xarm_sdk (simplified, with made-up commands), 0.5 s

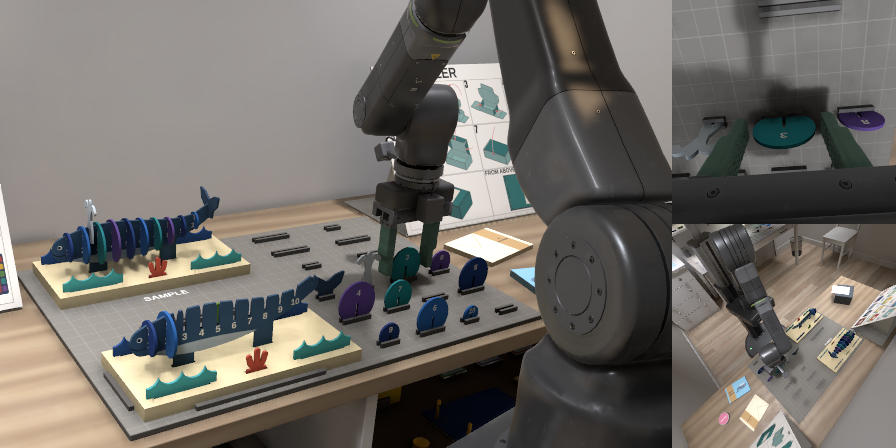R 511 -281 39, 0 0 -100, -15 -99 0, 65. Base. Camera -161 562 487, 65 -67 -35, -69 -72 9
arm.set_servo_cartesian([510.6, -280.9, 38.9, -179.8, -0.1, -8.9])
arm.set_gripper_position(502)
base.move(0.0, 0.0, 0.0)

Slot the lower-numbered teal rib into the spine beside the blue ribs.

arm.set_servo_cartesian([510.9, -280.6, 36.0, -179.8, -0.2, -8.9])
arm.set_gripper_position(371)
base.move(-0.1, 0.1, 0.0)
